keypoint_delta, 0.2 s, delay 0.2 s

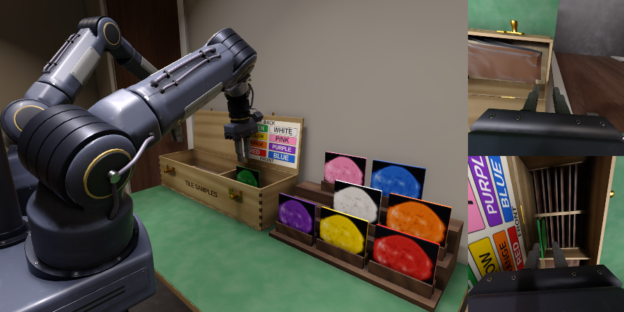R 26 247 928, 8 99 7, -73 11 -68, 24. L -247 225 1172, 15 98 14, -69 0 73, 28. Base. Camera 412, -1 25 97, 100 3 0

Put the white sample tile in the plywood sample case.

R544474433492503492492499492 L500500500 B500500500
